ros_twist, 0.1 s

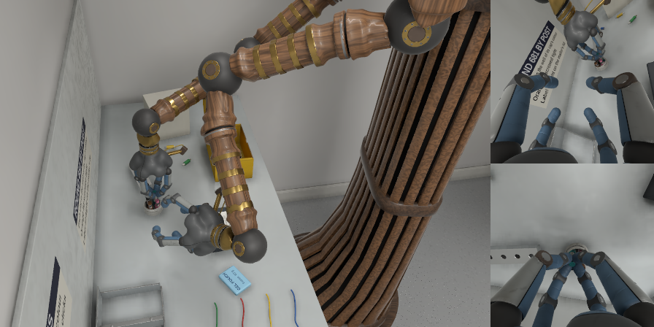R 708 71 70, 1 0 -100, 32 95 0, 7, tips 0 -13 178, 13 0 179, 0 14 178, -14 0 179. L 610 308 199, 73 -57 -37, -63 -78 -4, 79, tips 0 50 179, 50 0 179, 0 -49 179, -50 0 179. Base. Camera 448 1104 1100, -3 -76 -65, -100 -1 5

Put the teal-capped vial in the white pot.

right_twist: {linear: {x: 0.000, y: 0.004, z: -0.071}, angular: {x: 0.00, y: 0.00, z: 0.00}}
right_gripper: {position: 0.000}
right_thumb: {thumb_x: 0.000, thumb_y: 0.000, thumb_z: 0.000}
right_index: {index_x: 0.000, index_y: 0.000, index_z: 0.000}
right_middle: {middle_x: 0.000, middle_y: 0.000, middle_z: 0.000}
right_ring: {ring_x: 0.000, ring_y: 0.000, ring_z: 0.000}
left_twist: {linear: {x: 0.000, y: 0.000, z: 0.000}, angular: {x: 0.00, y: 0.00, z: 0.00}}
left_gripper: {position: 0.080}
left_thumb: {thumb_x: 0.000, thumb_y: 0.000, thumb_z: 0.000}
left_index: {index_x: 0.000, index_y: 0.000, index_z: 0.000}
left_middle: {middle_x: 0.000, middle_y: 0.000, middle_z: 0.000}
left_ring: {ring_x: 0.000, ring_y: 0.000, ring_z: 0.000}
cmd_vel: {linear: {x: 0.000, y: 0.000}, angular: {z: 0.00}}
